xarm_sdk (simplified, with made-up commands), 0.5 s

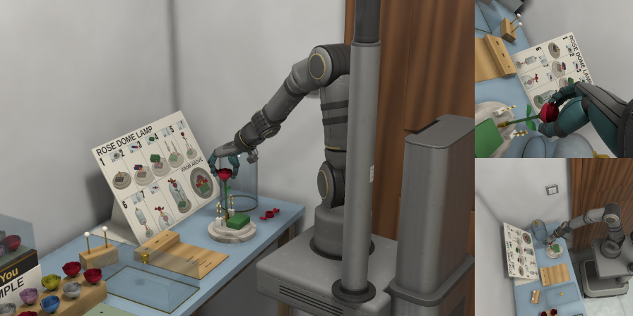R 490 -91 179, 22 -20 -95, 92 36 14, 37, tips 12 14 104, 20 64 106, 6 64 105. Base. Camera -621 1214 867, 59 -73 -35, -78 -63 -2
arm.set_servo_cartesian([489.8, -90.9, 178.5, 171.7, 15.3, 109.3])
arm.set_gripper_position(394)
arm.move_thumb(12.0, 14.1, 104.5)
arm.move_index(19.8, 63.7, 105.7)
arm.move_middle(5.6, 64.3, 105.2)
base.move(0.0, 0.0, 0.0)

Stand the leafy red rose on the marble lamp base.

arm.set_servo_cartesian([489.7, -91.3, 178.2, 171.7, 15.3, 109.2])
arm.set_gripper_position(480)
arm.move_thumb(12.8, 10.2, 104.7)
arm.move_index(20.5, 67.9, 105.5)
arm.move_middle(4.9, 67.8, 105.6)
